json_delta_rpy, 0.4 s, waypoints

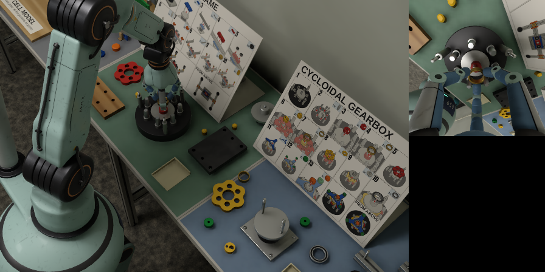R 352 142 99, -1 -1 -100, 45 -89 0, 28, tips 0 -22 146, 19 11 146, -19 11 146. Base. Camera -164 -708 1265, 37 46 -81, 78 -62 0

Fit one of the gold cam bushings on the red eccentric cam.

{"arm": {"position": {"x": -0.3, "y": 3.2, "z": -5.5}, "rotation": {"roll": 0.4, "pitch": -0.4, "yaw": -0.2}, "grip": 0.09, "thumb": {"thumb_x": 0.0, "thumb_y": 7.5, "thumb_z": -3.0}, "index": {"index_x": -8.0, "index_y": -6.0, "index_z": -4.0}, "middle": {"middle_x": 8.0, "middle_y": -5.0, "middle_z": -4.0}}, "base": {"forward": -0.1, "left": -0.1, "turn_left": 0.0}}
